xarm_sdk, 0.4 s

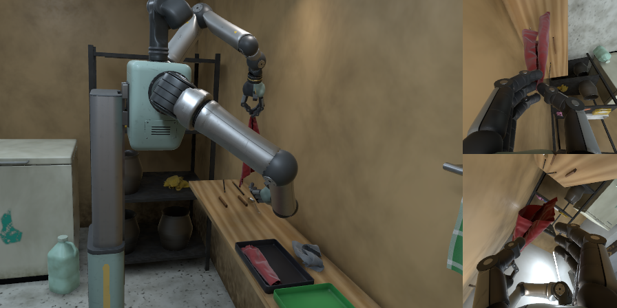R 484 67 218, -1 100 2, -80 0 -59, 49, tips 0 -34 145, 23 33 147, 0 33 147, -23 33 147. L 478 230 490, 14 40 -91, -94 34 0, 0, tips 0 4 142, 23 -5 145, 0 -11 147, -23 -5 145. Base. Camera -110 -1334 691, 30 93 -23, 95 -29 6
right.set_servo_cartesian([484.3, 67.3, 217.9, -88.4, 53.5, 1.7])
right.set_gripper_position(331)
right.move_thumb(0.0, -34.1, 145.0)
right.move_index(23.0, 32.9, 146.6)
right.move_middle(0.0, 32.7, 146.7)
right.move_ring(-23.0, 32.7, 146.7)
left.set_servo_cartesian([478.2, 230.1, 490.2, 179.8, 24.9, -109.8])
left.set_gripper_position(0)
left.move_thumb(0.0, 4.3, 142.4)
left.move_index(23.0, -4.9, 144.5)
left.move_middle(0.0, -11.5, 146.9)
left.move_ring(-23.0, -4.5, 144.5)
base.move(0.0, 0.0, 0.0)

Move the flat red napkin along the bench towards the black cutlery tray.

right.set_servo_cartesian([490.4, 90.1, 223.9, -77.7, 37.5, 6.2])
right.set_gripper_position(298)
right.move_thumb(0.0, -31.7, 145.0)
right.move_index(23.0, 30.8, 146.6)
right.move_middle(0.0, 30.6, 146.7)
right.move_ring(-23.0, 30.6, 146.7)
left.set_servo_cartesian([478.3, 229.9, 490.3, 179.8, 25.0, -109.8])
left.move_thumb(0.0, 1.4, 140.3)
left.move_index(23.0, -4.7, 144.5)
left.move_middle(0.0, -5.2, 144.7)
left.move_ring(-23.0, -4.4, 144.6)
base.move(0.0, 0.2, 0.0)
